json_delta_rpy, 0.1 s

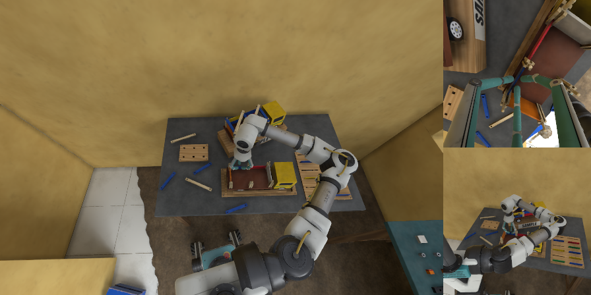R 467 -218 912, 2 -1 -100, -97 24 -3, 18, tips 0 -15 200, 13 8 200, -13 7 199. Base. Camera 102 -26 1816, 48 -13 -87, -26 -97 0

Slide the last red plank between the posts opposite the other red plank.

{"arm": {"position": {"x": -1.5, "y": -12.3, "z": 16.6}, "grip": 0.13, "thumb": {"thumb_x": 0.0, "thumb_y": -1.0, "thumb_z": 0.0}, "index": {"index_x": 0.9, "index_y": 0.5, "index_z": 0.0}, "middle": {"middle_x": -1.4, "middle_y": 0.5, "middle_z": 0.0}}}
